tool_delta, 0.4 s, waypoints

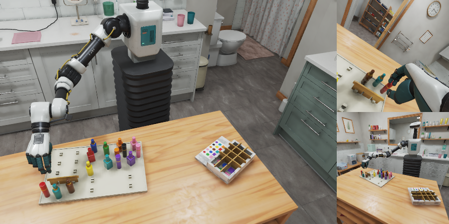R -419 803 587, 6 95 -30, 17 -30 -94, 15, tips 15 32 124, 24 62 125, 7 62 125, -10 40 66, -21 40 59. Base. Camera 923, 4 64 76, 100 -6 0

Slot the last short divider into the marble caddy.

R497477566500500501501t500500500i500500500m500500500r500500500l500500500 B500500500
